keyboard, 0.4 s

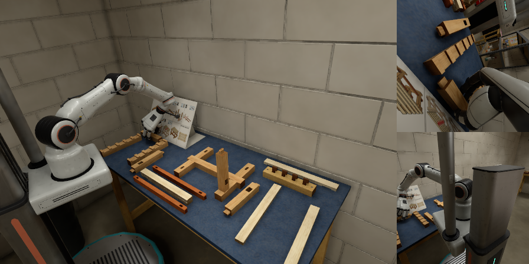R -393 770 1438, -28 85 44, -68 15 -72, 30, tips 21 40 176, 33 92 178, 9 91 177, -14 57 88, -30 57 79. Base. Camera 804, -5 47 88, 100 10 0

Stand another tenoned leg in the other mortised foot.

> r3 x15 ring 0 1 -4 little -1 1 -3
